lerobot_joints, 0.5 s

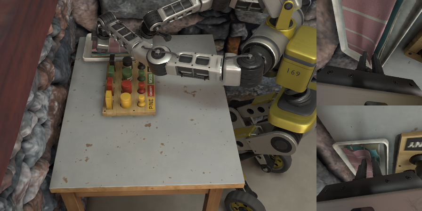R joints 97 -23 -108 40 -97 79 27, 560 119 41, 42 -16 -89, -53 76 -39, 16. L joints 83 21 -72 39 76 -67 -126, 707 222 42, 44 -15 -88, -53 75 -39, 16. Torso joints 231. Base. Camera -185 1099 1004, 38 -56 -74, -83 -55 0
{"right_j1.pos": 97.0, "right_j2.pos": -23.3, "right_j3.pos": -108.0, "right_j4.pos": 39.6, "right_j5.pos": -97.0, "right_j6.pos": 79.0, "right_j7.pos": 27.1, "right_grip.pos": 15, "left_j1.pos": 83.4, "left_j2.pos": 21.4, "left_j3.pos": -72.2, "left_j4.pos": 38.9, "left_j5.pos": 75.6, "left_j6.pos": -66.9, "left_j7.pos": -126.0, "left_grip.pos": 15, "t1.pos": 230.8, "forward.pos": 0.0, "left.pos": 0.0, "turn_left.pos": 0.0}

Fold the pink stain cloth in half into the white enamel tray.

{"right_j1.pos": 97.8, "right_j2.pos": -22.9, "right_j3.pos": -107.6, "right_j4.pos": 40.9, "right_j5.pos": -96.7, "right_j6.pos": 79.5, "right_j7.pos": 27.8, "right_grip.pos": 24, "left_j1.pos": 84.5, "left_j2.pos": 22.7, "left_j3.pos": -74.7, "left_j4.pos": 40.9, "left_j5.pos": 77.6, "left_j6.pos": -66.8, "left_j7.pos": -124.8, "left_grip.pos": 24, "t1.pos": 231.0, "forward.pos": -0.1, "left.pos": 0.0, "turn_left.pos": 0.0}
